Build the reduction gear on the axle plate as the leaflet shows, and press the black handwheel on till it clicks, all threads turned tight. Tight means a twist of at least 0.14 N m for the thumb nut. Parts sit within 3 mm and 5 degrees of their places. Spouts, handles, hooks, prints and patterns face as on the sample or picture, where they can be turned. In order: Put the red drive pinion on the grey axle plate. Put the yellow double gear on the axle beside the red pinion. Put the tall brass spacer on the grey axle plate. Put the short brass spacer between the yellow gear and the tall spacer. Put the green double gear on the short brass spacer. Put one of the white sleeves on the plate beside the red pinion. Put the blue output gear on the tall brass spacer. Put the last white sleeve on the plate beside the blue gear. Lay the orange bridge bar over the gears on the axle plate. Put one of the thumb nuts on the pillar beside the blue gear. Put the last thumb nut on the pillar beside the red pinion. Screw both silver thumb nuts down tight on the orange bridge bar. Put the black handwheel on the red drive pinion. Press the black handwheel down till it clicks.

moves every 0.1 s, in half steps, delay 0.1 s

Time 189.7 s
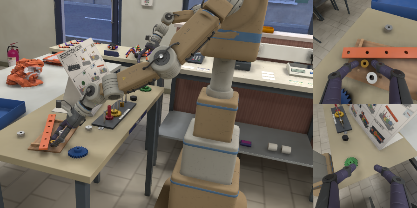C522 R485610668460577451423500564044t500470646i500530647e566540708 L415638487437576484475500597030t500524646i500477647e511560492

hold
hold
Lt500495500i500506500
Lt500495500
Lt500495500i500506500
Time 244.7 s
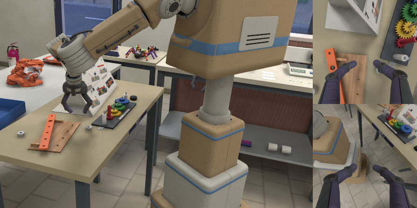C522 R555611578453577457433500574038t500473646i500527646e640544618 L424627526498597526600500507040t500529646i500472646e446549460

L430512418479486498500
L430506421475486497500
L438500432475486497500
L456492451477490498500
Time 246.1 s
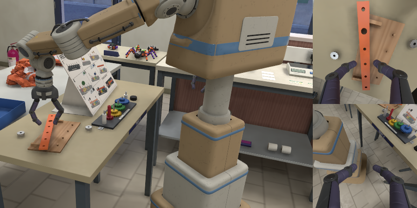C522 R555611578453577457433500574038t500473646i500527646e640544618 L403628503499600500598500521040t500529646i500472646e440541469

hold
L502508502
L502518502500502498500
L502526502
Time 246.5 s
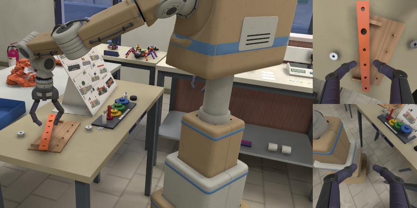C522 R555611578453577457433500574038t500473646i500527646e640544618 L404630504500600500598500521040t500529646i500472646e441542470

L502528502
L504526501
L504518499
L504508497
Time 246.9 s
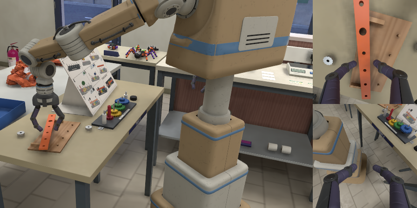C522 R555611578453577457433500574038t500473646i500527646e640544618 L404636504501600500598499520040t500529646i500472646e441543474

hold
hold
Lt500496500i500504500
hold
Lt500496500i500504500
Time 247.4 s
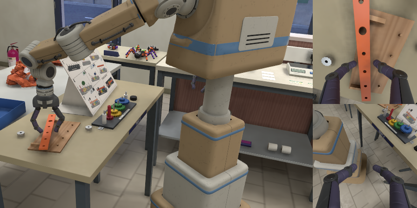C522 R555611578453577457433500574038t500473646i500527646e640544618 L404637504500600500598500520039t500528646i500472646e442544475

Lt500496500i500504500
Lt500496500i500504500
Lt500496500i500504500
Lt500496500i500504500
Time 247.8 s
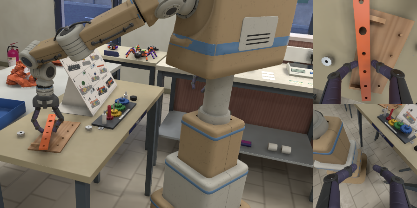C522 R555611578453577457433500574038t500473646i500527646e640544618 L404637504500600500598500520029t500522646i500477646e442544475

Lt500497499i500504499
Lt500490496i500516494
Lt500482493i500527488
Lt500480491i500530485
Lt500480491i500530486
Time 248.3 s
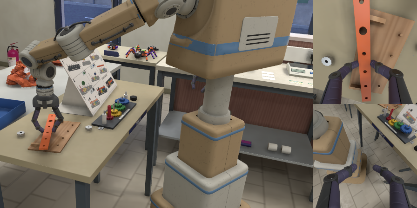C522 R555611578453577457433500574038t500473646i500527646e640544618 L404637504500600500598500520023t500520645i500480646e442544475

hold
hold
L502482500
L502470502500504500500
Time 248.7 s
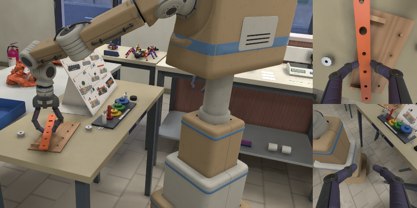C522 R555611578453577457433500574038t500473646i500527646e640544618 L404637504500600500598500520023t500519645i500480645e442544475

L502474502500518500500
L503486504500530500500
L505494505500536500500
L507496505500538500500
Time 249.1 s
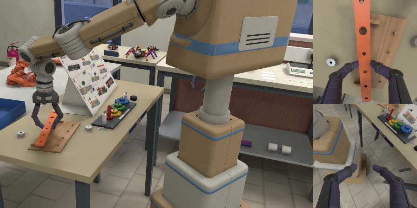C522 R555611578453577457433500574038t500473646i500527646e640544618 L404633504500600500599500512023t500519645i500480645e441542473

L507496505500538500500
L509496504500538500500
L511498506500538500500
L513498506500540500500
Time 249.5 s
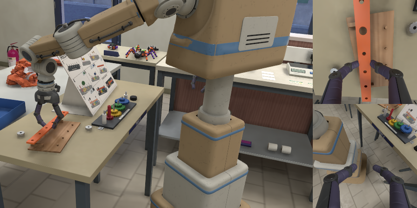C522 R555611578453577457433500574038t500473646i500527646e640544618 L404633506500600500598499480023t500519645i500480645e441542474

L515498505500540500500
L517498505500538500500
L519496505500538500500
L520496507498538500500
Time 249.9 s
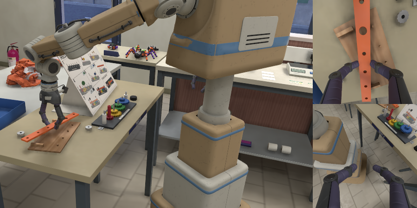C522 R555611578453577457433500574038t500473646i500527646e640544618 L407633507500600499588499453023t500519645i500480645e441542473

L521496506498538502500
L523496506500538502500
L525494503500538500500
L525494505500538500500
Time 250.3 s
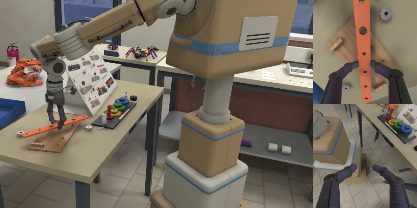C522 R555611578453577457433500574038t500473646i500527646e640544618 L411633509499600499572500430023t500519645i500480645e441543470

L527494505498538500500
L529492505498538500500
L532490506500540500500e496492491
L532490506500538502500
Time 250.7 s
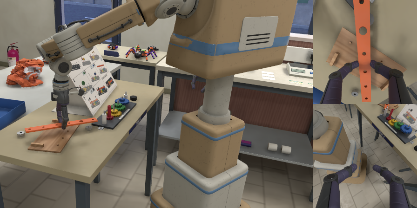C522 R555611578453577457433500574038t500473646i500527646e640544618 L416633510498600498549499413023t500519645i500480645e441543468

L534488506500538502500
L536488506500538500500
L538486505500540500500
L538486505500538502500e495488497
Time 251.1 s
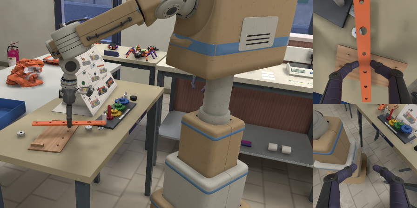C522 R555611578453577457433500574038t500473646i500527646e640544618 L423631511497600499523500403023t500519645i500480645e441541465

L538484507500538502500e494486499
L540484509500538502500e494490501
L541482511500538502500e493488503
L541482511500538502500e493486507
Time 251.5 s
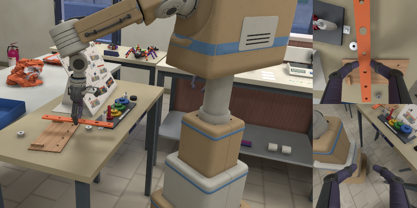C522 R555611578453577457433500574038t500473646i500527646e640544618 L431629513495600500494500400023t500519645i500480645e440539464

L541482513500540500500e492484512
L541484513500540500500e492488514
L537484515500538500500e495492515
L538482519500538502500e494490521
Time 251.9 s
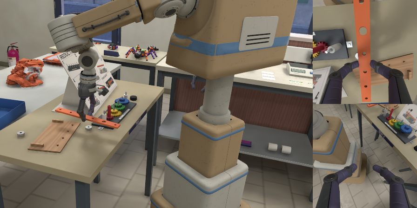C522 R555611578453577457433500574038t500473646i500527646e640544618 L439626516494600502466500406023t500519645i500480645e438536465

L539482521502538502500e493486526
L539484521502538500500e493486528
L535484524500538500500e494486532
L532486529500538500500e495488538
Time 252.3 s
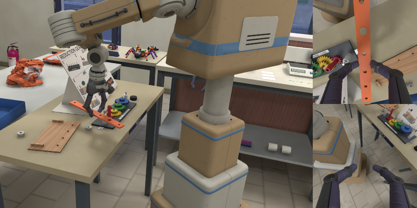C522 R555611578453577457433500574038t500473646i500527646e640544618 L447623520494600505441500419023t500519645i500480645e437534469

L529486533500538500500e495490538
L527488534502538500500e499494539
L525490536502538500500e500488543
L524490540500540500500e501488549
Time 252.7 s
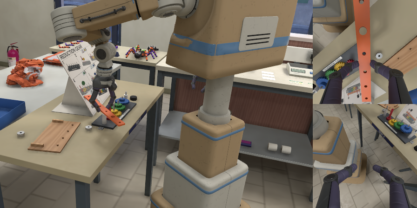C522 R555611579453577457433500574038t500473646i500527646e640544618 L453620527495600507421501439023t500519645i500480645e436531477

L520490543500538502500e505494548
L519492545500538500500e507498548
L517494548500538500500e509498547
L513496548500538500500
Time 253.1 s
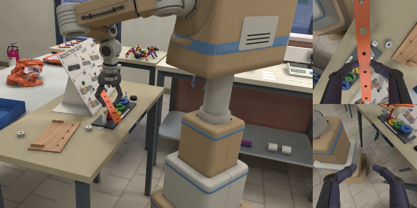C522 R555611578453577457433500574038t500473646i500527646e640544618 L457619536497600508407500464023t500519645i500480645e437530487

L512496551500538500500
L512496553498538500500
L510496555496538501500
L508496553496538499500
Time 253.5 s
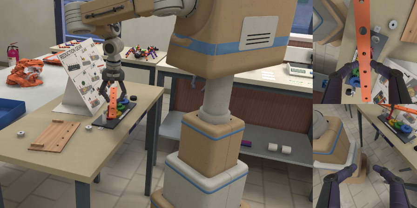C522 R555611579453577457433500574038t500473646i500527646e640544618 L460619547500600507400500492023t500519645i500480645e440529498

L506498554494538499500
L503498550494534501500
L503498540494528503500
L503496526496518503500
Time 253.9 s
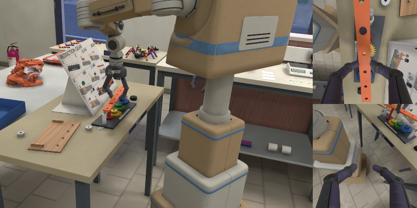C522 R555611579453577457433500574038t500473646i500527646e640544618 L461619559501600502402501518023t500519645i500480645e446528511

L502496510498508500500
hold
hold
hold
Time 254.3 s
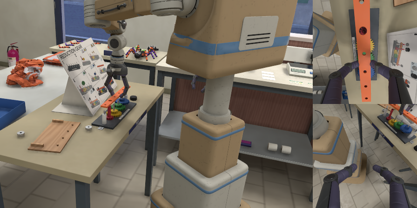C522 R555611579453577457433500574038t500473646i500527646e640544618 L462619563501600500404501527023t500519645i500480645e450527516

hold
L499498496
L499498494
hold
hold
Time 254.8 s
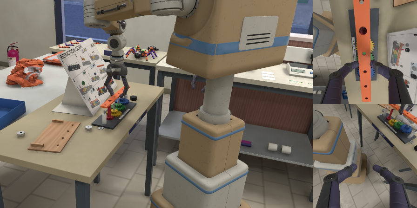C522 R555611579453577457433500574038t500473646i500527646e640544618 L462619562501600500404501527023t500519645i500480645e449527516

hold
L497502496500502502500
L496508499498502502500
L498512498
L502516498
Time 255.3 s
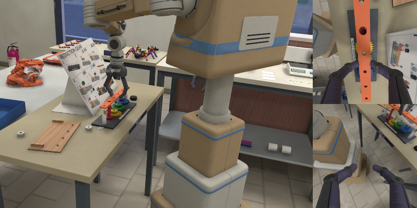C522 R555611579453577457433500574038t500473646i500527646e640544618 L461620562500600500404500528023t500519645i500480645e450528516

L501518496
L499516496
L500510498
hold
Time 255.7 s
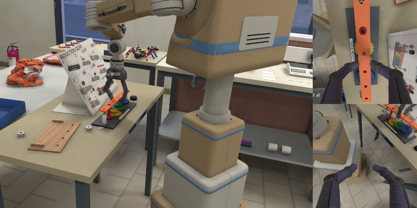C522 R555611579453577457433500574038t500473646i500527646e640544618 L461625562500600499404500528023t500519645i500480645e451530517

hold
hold
L501498496502500500500
hold
L501502496502500498500
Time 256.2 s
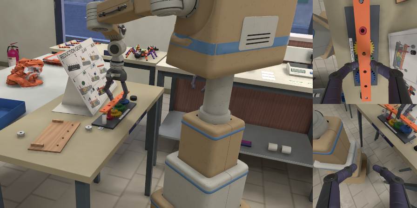C522 R555611579453577457433500574038t500473646i500527646e640544618 L461625562500600500404500528022t500519645i500480645e451530516

L502508498
L502510498
L502510498
hold
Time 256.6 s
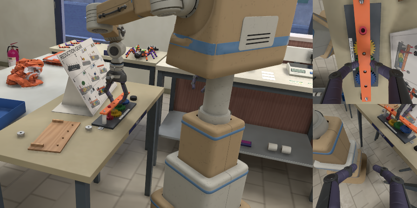C522 R555611579453577457433500574038t500473646i500527646e640544618 L461627562501600500404501528022t500519645i500480645e452531516

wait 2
L499498496t500485494i500523491
Lt500495499i500508498
Lt500501500i500499500
Lt500503500i500497500
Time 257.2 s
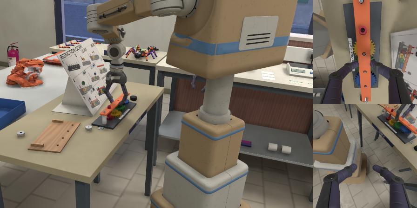C522 R555611579453577457433500574038t500473646i500527646e640544618 L461628562501600500404501528024t500520645i500479646e452532516

Lt500504500i500497500
hold
Lt500502500
Lt500502500i500498500
Lt500502500
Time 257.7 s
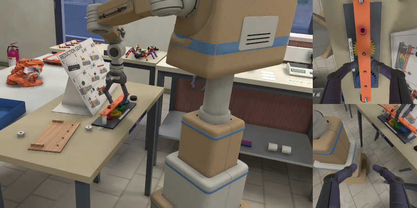C522 R555611579453577457433500574038t500473646i500527646e640544618 L461628562501600500404501528033t500525645i500476646e452532516

Li500498500
Lt500502501
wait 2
L499488494500496500500
L495480487500488500500
L492476477500478500500
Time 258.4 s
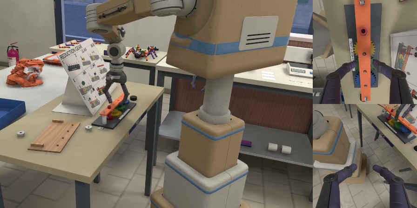C522 R555611579453577457433500574038t500473646i500527646e640544618 L461627562501600500403501526037t500527646i500474646e451532516

L490478469500468500500
L488480470498462500500
L489484472498460500500i500499501
L487488474498460500500e486484488
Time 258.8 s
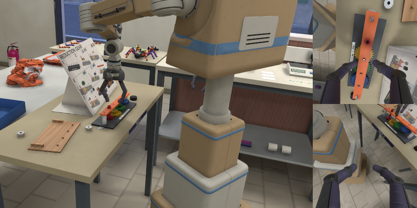C522 R555611579453577457433500574038t500473646i500527646e640544618 L459623556500600500400500502037t500527646i500474646e447531511

L487492476496460499500e488480492
L486492478496462499500
L488492480496462499500
L490496479496462499500e495492497
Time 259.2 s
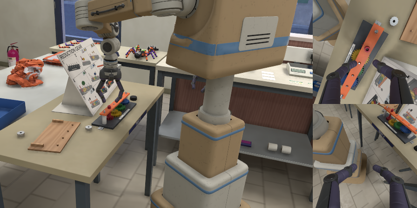C522 R555611579453577457433500574038t500473646i500527646e640544618 L456622552501600498404500474038t500527646i500473647e444528508

L488496480495460497500
L486496482495462497500
L488498482495462497500
L488500482495462497500
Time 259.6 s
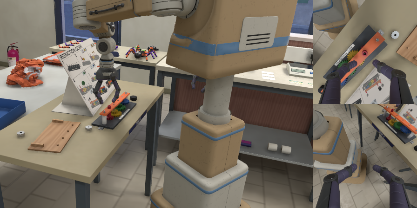C522 R555611579453577457433500574038t500473646i500527646e640544618 L453621548504600495415501447038t500527646i500473647e443527506

L489500484495462497500e497496496
L489498484495462495500e496488501
L489498484495462495500
L489500484495462495500
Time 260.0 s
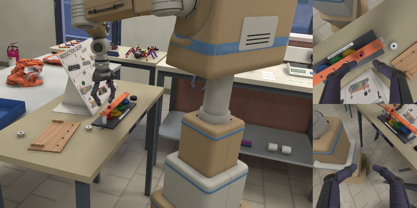C522 R555611579453577457433500574038t500473646i500527646e640544618 L450622545509599493434501425038t500527646i500473647e442527504

L489500484497462494500
L490498481497462494500
L490498481497462494500e493494485
L491498483497462494500e493494485
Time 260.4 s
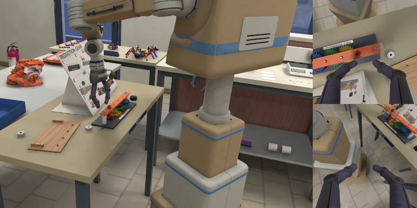C522 R555611579453577457433500574038t500473646i500527646e640544618 L448622542515599493457500410038t500527646i500473647e441528500

L491498483499462494500e492500481
L493498483499462494500
L490498481499462492500
L493500483500462492500
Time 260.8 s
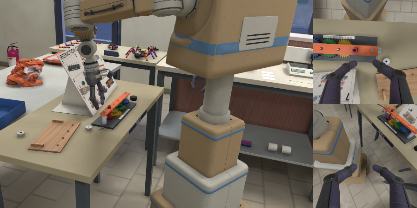C522 R555611579453577457433500574038t500473646i500527646e640544618 L446622539521598497484500401038t500527646i500473647e439527496

L493500483500462492500
L493498483501462494500
L495498483501462494500
L495498483500462492500
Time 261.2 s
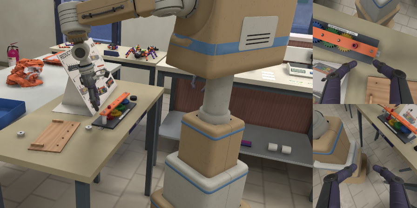C522 R555611578453577457433500574038t500473646i500527646e640544618 L444622536526597503512500401038t500527646i500473647e437529489

L495500483502462491500
L495500483503462493500
L495500483503462493500
L497500484505462493500
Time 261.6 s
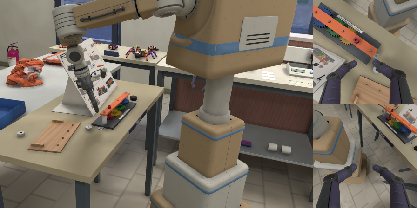C522 R555611578453577457433500574038t500473646i500527646e640544618 L443623533529595512540500408038t500527646i500473647e436531480

L497502484505462493500
L497502486505462493500
L497502486505462495500
L499502486507462495500
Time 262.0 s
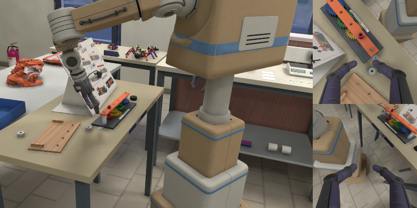C522 R555611578453577457433500574038t500473646i500527646e640544618 L442624530529593523564500423038t500527646i500473647e436532470

L499502484507462495500
L499502486507462495500
L499504486507462495500
L499506486507462497500
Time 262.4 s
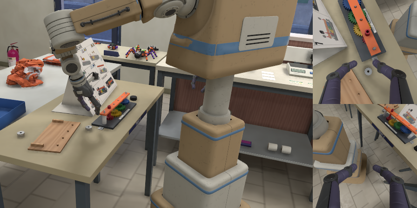C522 R555611578453577457433500574038t500473646i500527646e640544618 L441625528524591535583500444038t500527646i500473647e438533459

L499506486507462497500
L499506486508462499500
L499506486508460499500
L501506486508462499500
